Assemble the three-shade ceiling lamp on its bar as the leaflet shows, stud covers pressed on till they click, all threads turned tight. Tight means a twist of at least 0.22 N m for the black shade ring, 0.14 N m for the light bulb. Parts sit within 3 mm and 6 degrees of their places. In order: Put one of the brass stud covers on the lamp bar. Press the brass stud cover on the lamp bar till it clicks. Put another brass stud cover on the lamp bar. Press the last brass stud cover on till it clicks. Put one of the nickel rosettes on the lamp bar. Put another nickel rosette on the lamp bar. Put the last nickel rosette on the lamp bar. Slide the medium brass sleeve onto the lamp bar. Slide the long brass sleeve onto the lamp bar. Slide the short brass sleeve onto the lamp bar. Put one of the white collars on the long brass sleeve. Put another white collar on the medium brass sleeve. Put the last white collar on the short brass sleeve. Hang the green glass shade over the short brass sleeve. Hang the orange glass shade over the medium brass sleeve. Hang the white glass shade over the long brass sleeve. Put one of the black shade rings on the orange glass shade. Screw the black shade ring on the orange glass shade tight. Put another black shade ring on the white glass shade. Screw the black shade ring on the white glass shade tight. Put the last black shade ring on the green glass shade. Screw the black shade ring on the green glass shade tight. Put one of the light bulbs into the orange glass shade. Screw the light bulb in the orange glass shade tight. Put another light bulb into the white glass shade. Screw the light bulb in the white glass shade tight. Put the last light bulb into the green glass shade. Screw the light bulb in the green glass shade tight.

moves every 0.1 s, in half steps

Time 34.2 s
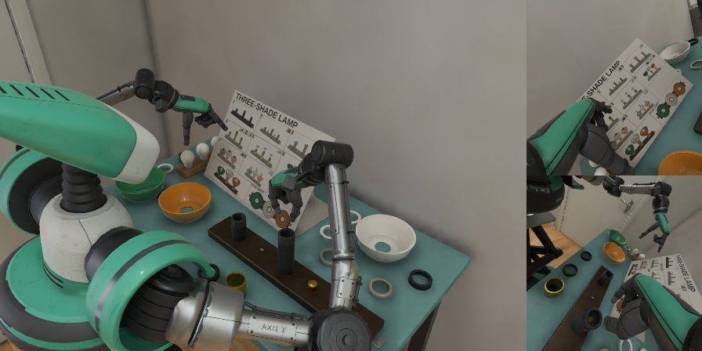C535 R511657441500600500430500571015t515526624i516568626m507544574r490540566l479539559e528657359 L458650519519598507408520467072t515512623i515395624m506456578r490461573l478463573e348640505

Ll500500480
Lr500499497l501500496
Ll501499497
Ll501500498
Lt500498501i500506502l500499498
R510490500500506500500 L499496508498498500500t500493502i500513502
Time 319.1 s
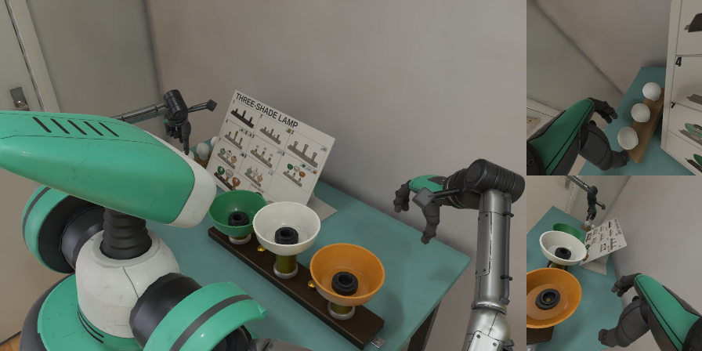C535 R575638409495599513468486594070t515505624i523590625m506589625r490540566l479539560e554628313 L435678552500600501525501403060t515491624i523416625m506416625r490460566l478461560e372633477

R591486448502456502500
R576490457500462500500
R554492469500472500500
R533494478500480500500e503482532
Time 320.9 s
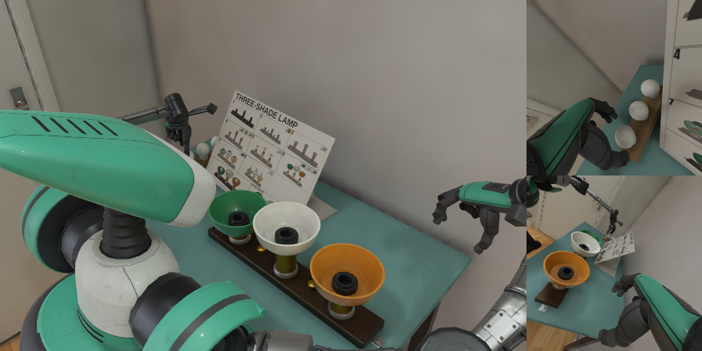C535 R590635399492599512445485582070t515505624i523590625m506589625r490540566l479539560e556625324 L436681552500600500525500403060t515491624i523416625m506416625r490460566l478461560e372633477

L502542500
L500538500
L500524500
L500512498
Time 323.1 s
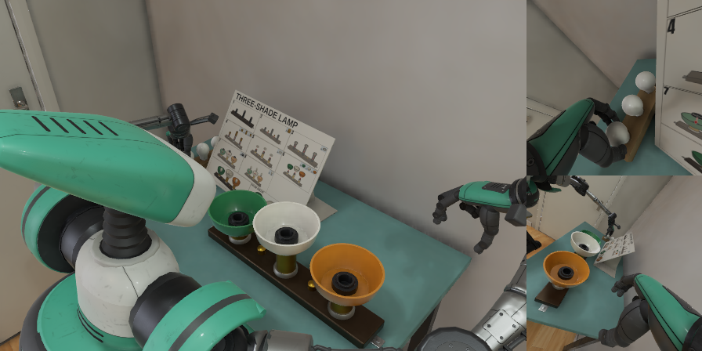C535 R590636400491599512445485582070t515505624i523590625m506589625r490540566l479539560e556625324 L436688552500600500525500403038t515481624i524428625m506428625r490460563l479460557e372634477

L502470498l500500498
L505458491r500500497l500500498
L514448477500502500500
L526446461500506500500r500500497l500499498e498484500
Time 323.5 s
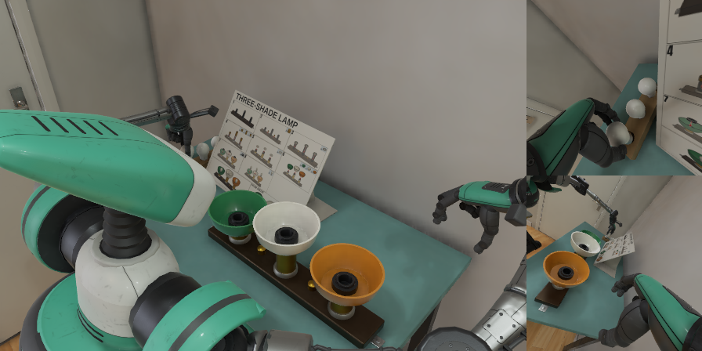C535 R590635400491599512445485582070t515505624i523590625m506589625r490540566l479539560e556625324 L437681550500600500525500403038t515481624i524428626m506428625r491460560l479460554e372633477

L541448442500510500500
L555454426500512500500
L563460415498512500500r499499498l500499498
L568464410498514500500
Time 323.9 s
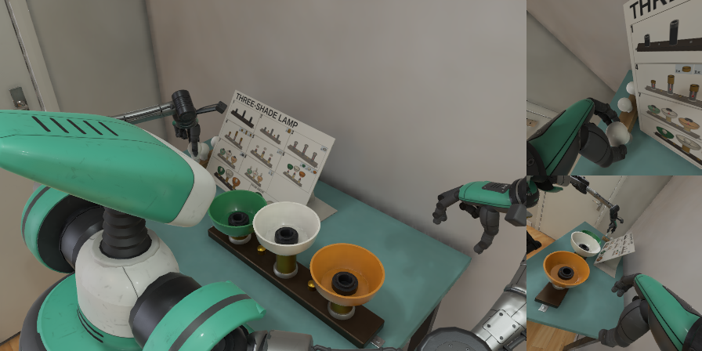C535 R590635400491599512445485582070t515505624i523590625m506589625r490540566l479539560e556625324 L447671536500600500517500402038t515481624i524428626m506428625r490460558l479459552e372631477

L568464408500514500500
L570464407500514500500r500498499
L570464407498514500500e537478516
L570464407498516500500e541474515
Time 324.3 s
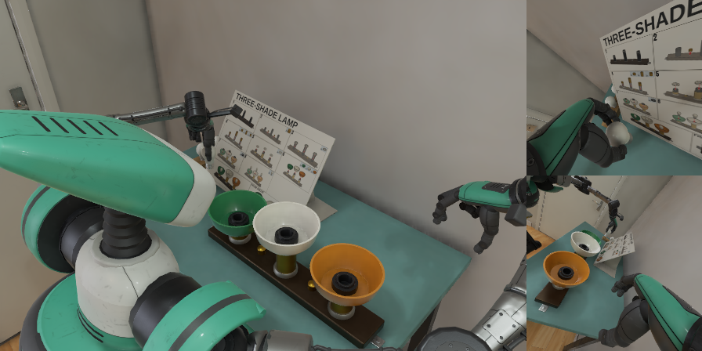C535 R590635400492599512445485582070t515505624i523590625m506589625r490540566l479539560e556625324 L460664518500600500508500400038t515481624i524428626m506428625r490458556l478458551e378628480

L568464408498516500500e551474516
L568464408498514498500e555476515
L570464407498514498500e563474516
L570464407500514500500e569470511
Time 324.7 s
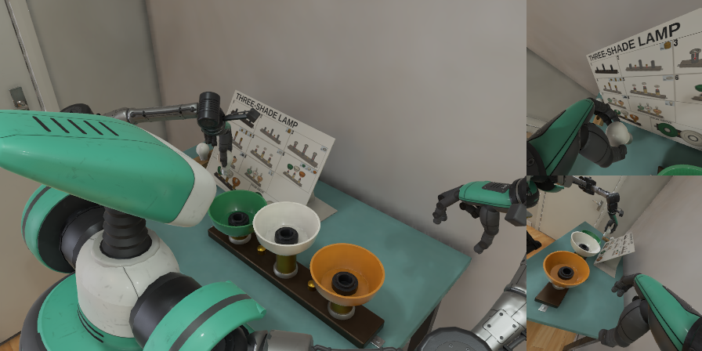C535 R590635400492599512444485582070t515505624i523590625m506589625r490540566l479539560e556625324 L474656499501600500498500400038t515481624i524428626m506428625r490457556l478459551e389623483

L567466406500514500500
L568464408500514500500e577462501
L568464408498516500500e575440490
L568466408498516500500e573420476
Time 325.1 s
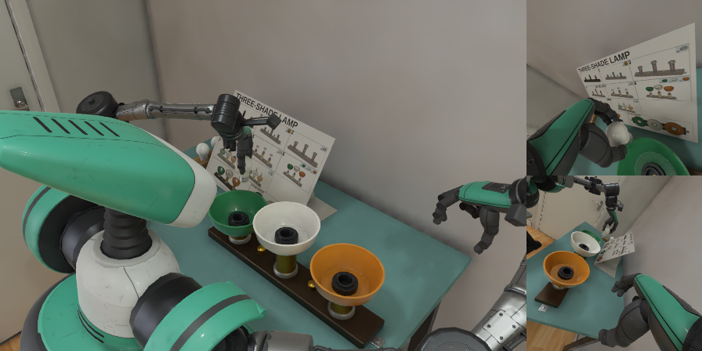C535 R590636400492599512445486582070t515505624i523590625m506589625r490540566l479539560e556625324 L488650480500600500487500401038t515481624i524428626m506428625r490457556l478459551e405614483

L568464408500514498500e570422470
L568466408500514498500e573430464
L567466406498516500500e574438457
L568470408498516500500e574452457
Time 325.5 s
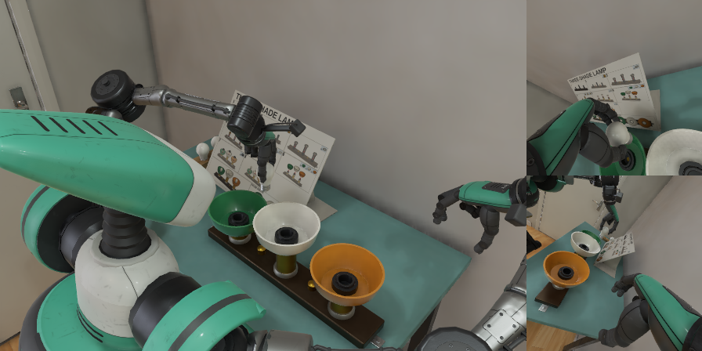C535 R590635399492599512444485582070t515505624i523590625m506589625r490540566l479539560e556625324 L501643461500600500477500403038t515481624i524428626m506428625r490457556l478459551e420599475

L568476408500514498500e578470459
L567482406500514498500e582480456
L567492404500516500500e581486452
L569496403500516500500e580490446
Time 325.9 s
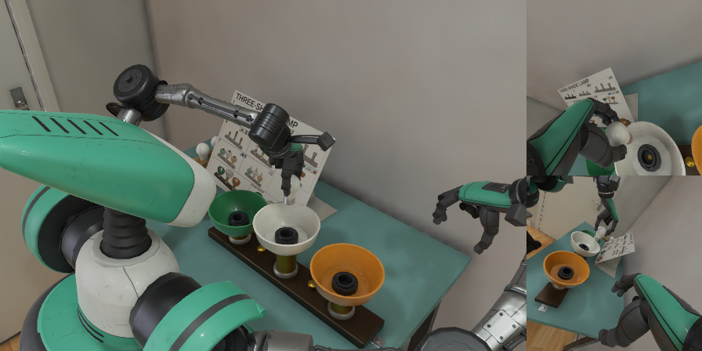C535 R590636400492599512445486582070t515505624i523590625m506589625r490540566l479539560e556625324 L515639442500600500467500405038t515481624i524428626m506428625r490457556l478459551e436594466

L571502405500514498500e577492441
L569508405498514498500e575498437
L569512405498516498500
L568520408500516498500
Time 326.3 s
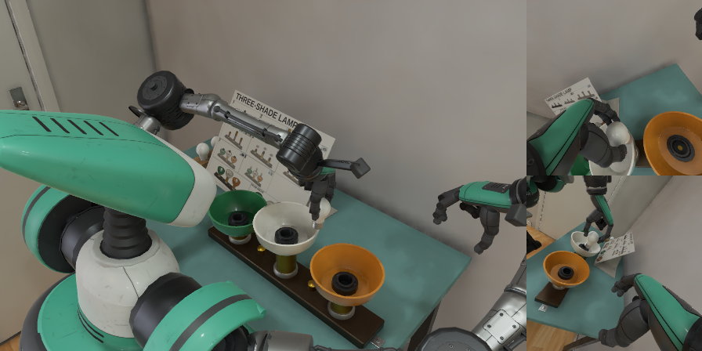C535 R590636400492599512445485582070t515505624i523590625m506589625r490540566l479539560e556625324 L528640424500600500459499409038t515481624i524428626m506428625r490457556l478459551e452593453

L559530417500514498500
L549540431500510498500
L537546451500508498500
L523546470
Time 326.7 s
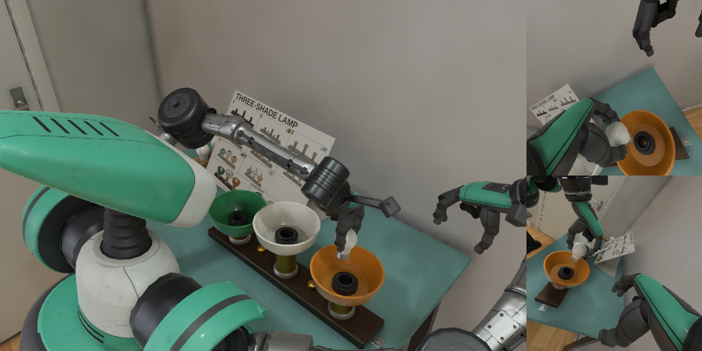C535 R590636399492599512445485582070t515505624i523590625m506589625r490540566l479539560e556625324 L539647408500600500451500413038t515481624i524428626m506428625r490457556l478459551e463598442

L512536486500502498500
L503526495
L500514500
hold
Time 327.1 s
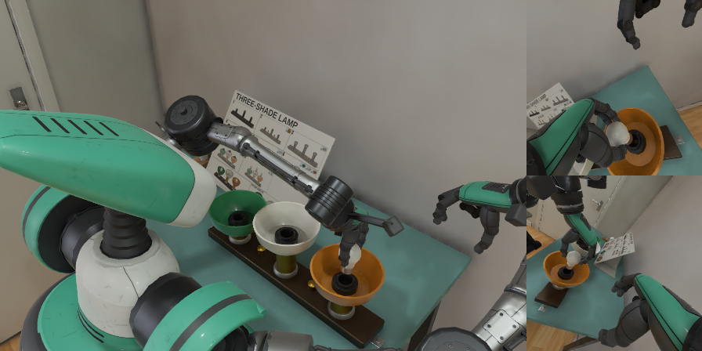C535 R590636400492599512445485582070t515505624i523590625m506589625r490540566l479539560e556625324 L541654405500600499450500413038t515481624i524428626m506428625r490457556l478459551e465601441

Li499507498m500505499
hold
L498500500
L498508500
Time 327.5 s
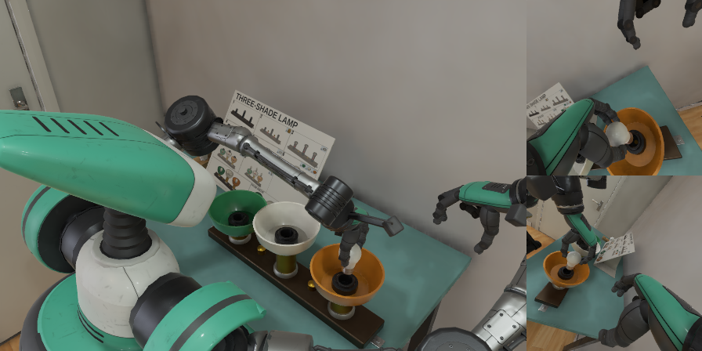C535 R590636400491599512445485582070t515505624i523590625m506589625r490540566l479539560e556625324 L541654405500600499450500413038t515481624i524428625m506428625r490457556l478459551e465601441

L498516500
L498526500
L498530500e508522509
L498530500e512532510
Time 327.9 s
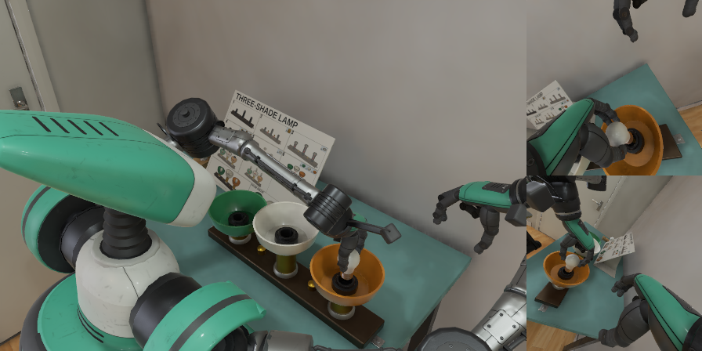C535 R590635399491599512445485582070t515505624i523590625m506589625r490540566l479539560e556625324 L541659405500600500450500413038t515481624i524428625m506428625r490457556l478459551e466603442

L500522500e510528509
L500518500e507520505
L500512500
hold
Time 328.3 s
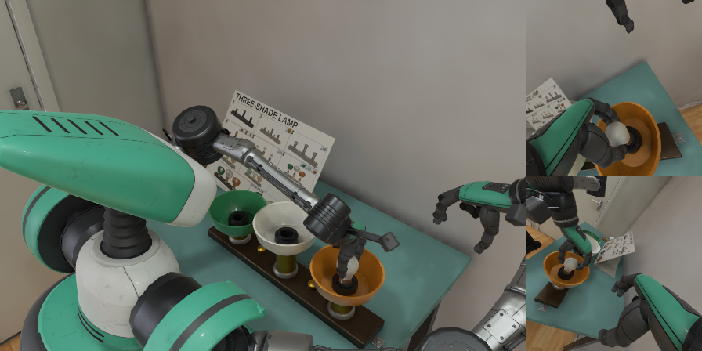C535 R590636400491599512445485582070t515505624i523590625m506589625r490540566l479539560e556625324 L541663406501600499450500413038t515481624i524429625m506428625r490457556l478459551e467608444

hold
L500502498
hold
L500502498500508500500t502486497m500507498
L500502498500542500500t503478495i498511498m500510497
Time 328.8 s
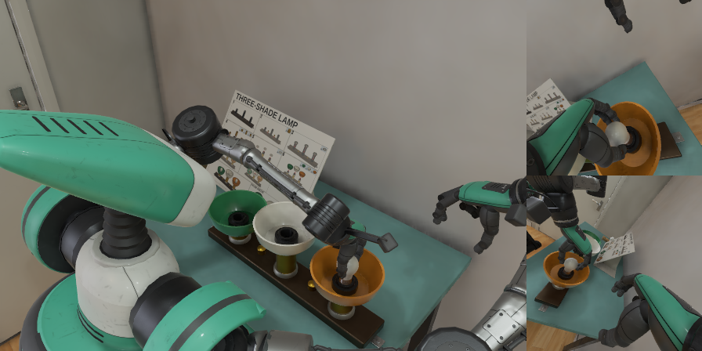C535 R590636400491599512445485582070t515505624i523590625m506589625r490540566l479539560e556625324 L541663406501600500449500414037t515480624i524429625m506428625r490457556l478459551e467608444

L500502498500580500500t503477495i498512498m500511497e465526573
L498500500500602500500m500512497
L498500500500608500500i499513497
L500500500500608500500
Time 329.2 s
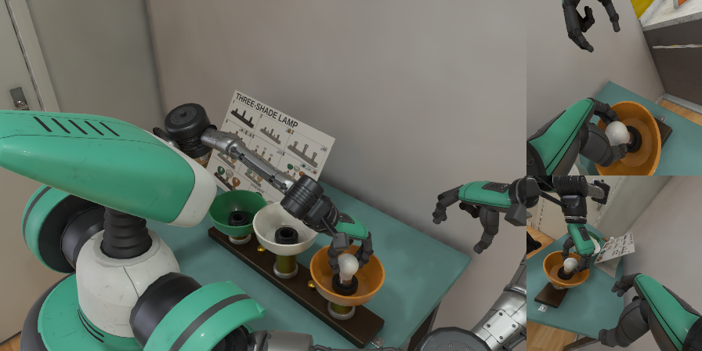C535 R590636400491599512445485582070t515505624i523590625m506589625r490540566l479539560e556625324 L541663406500600500405500469036t517480624i524429625m506429626r490457556l478459551e459613459

L498502498500608500500
L498500500500608500500t500477494e469550544
L498502500500608500500e480544528
L498502500498608500500
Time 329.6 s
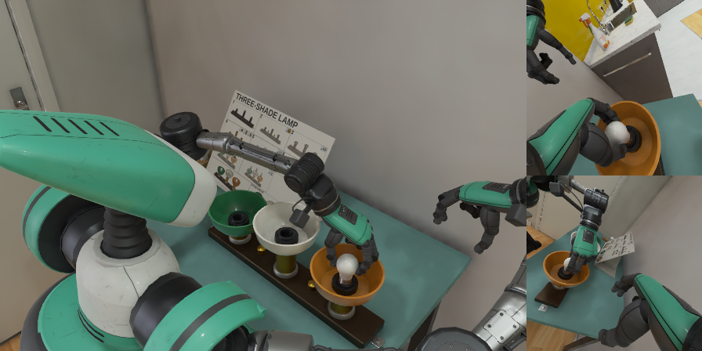C535 R590635400491599512445485582070t515505624i523590625m506589625r490540566l479539560e556625324 L541663405500600500409499542036t516480624i524429625m506429626r490457556l478459551e453622467

L496500501498608500500
L496500501498608502500e536548474
L498500500500608502500
L496500501500608502500e557514440
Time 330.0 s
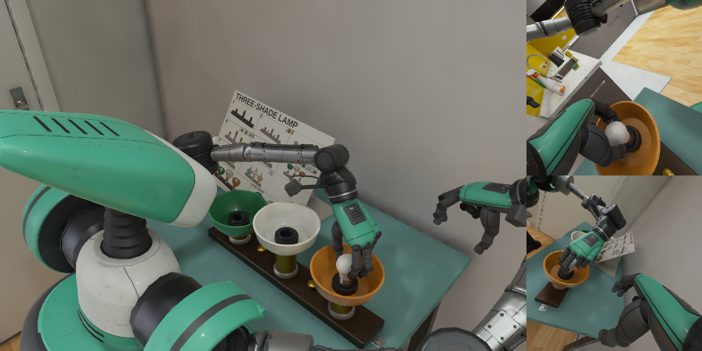C535 R590636400491599512445485582070t515505624i523590625m506589625r490540566l479539560e556625324 L541663405499600500454499589036t515479624i524429625m506429626r490457556l478459551e459632463

L496500501498600500500e558486432
L496500501498566500500
hold
L496500501502504500500
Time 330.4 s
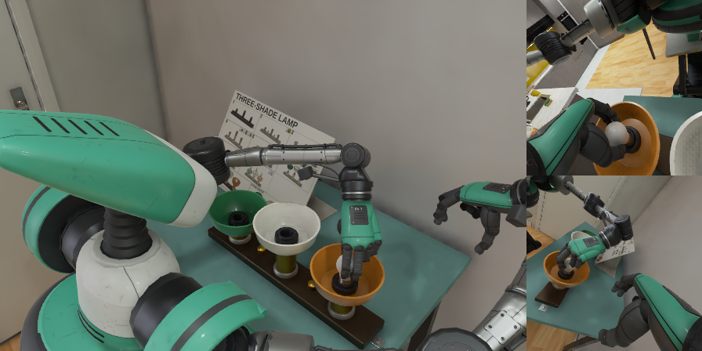C535 R590636399491599512445485582070t515505624i523590625m506589625r490540566l479539560e556625324 L541663405499600499500501600036t514480624i524429625m506429626r490457556l478459551e467630454

hold
Lt503483496i499509498m500509497
L498498500t501494499i499503499m500503499e496488503
Lt500501500i500499500m500499500e496484503
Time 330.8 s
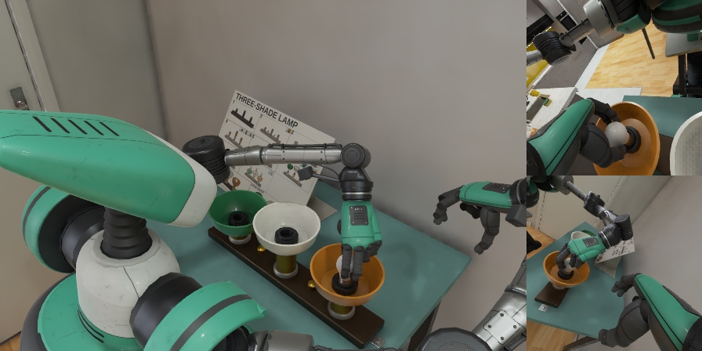C535 R590636399491599512445485582070t515505624i523590625m506589625r490540566l479539560e556625324 L541663405499600500500500600037t514480624i524429625m506429626r490457556l478459551e467629453

Lt500501500i500498500
L498496502500490500500t500501500i500498500m500498500
L500498502502452500500t500502500i500498500m500498500
L500498502502412500500t501505500i500495500m500493500r500501501l500501501e442480566
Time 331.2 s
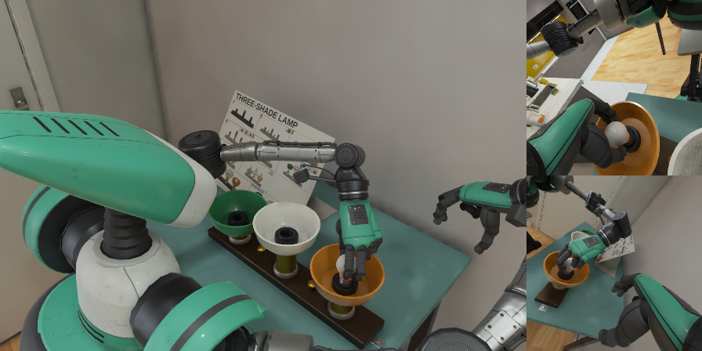C535 R590636399491599512445485582070t515505624i523590625m506589625r490540566l479539560e556625324 L541663406499600501479499598043t513483624i524426625m506425626r490457556l478459551e464628456

L498498500500390498500t501509500i500490500m500489499r500503503l501503503
L498496500497386496500t501507500m500492499r500502506l500502505e437438549
L498496498497390496500
L499496496500396498500r500500503l500500502
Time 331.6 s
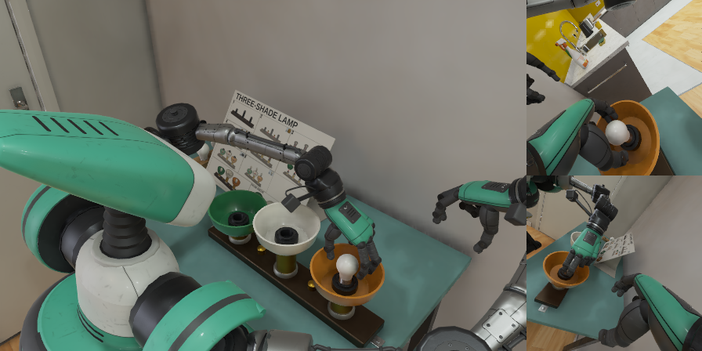C535 R590635400491599512444485582070t515505624i523590625m506589625r490540566l479539560e556625324 L541663406499600500417499556059t514490624i524416625m506416625r490460562l478461556e452617467

L499498496500400498500r500500502l501500502e481404473
L502498498500402498500r500500502
L500498500500398498500r500500502
L500498498500392498500r500500502l500500502e527432420
